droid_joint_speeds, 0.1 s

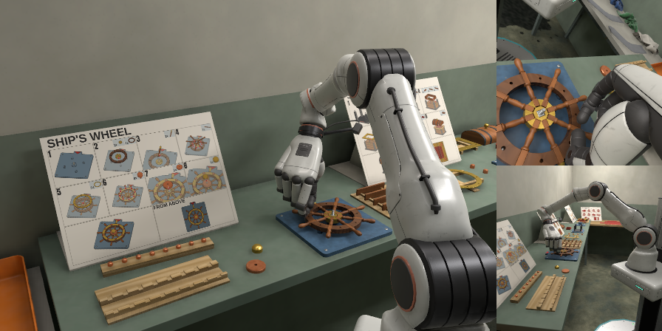R joints 58 46 69 -22 119 168, 393 -436 30, 0 0 -100, -1 100 0, 1, tips 24 51 154, 26 83 156, 9 63 92, -14 60 82, -32 59 74. Torso joints 508. Base. Camera 81 583 603, 39 -84 -38, -91 -42 -1

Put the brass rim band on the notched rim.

[0.00, -0.08, -0.02, -0.08, 0.15, -0.06, 0.99, 0.000, 0.000, 0.000, 0.000, 0.000, 0.000, 0.000, 0.000, 0.000, 0.000, 0.000, 0.000, 0.000, 0.000, 0.000, 0.002, 0.000, 0.000, 0.00]
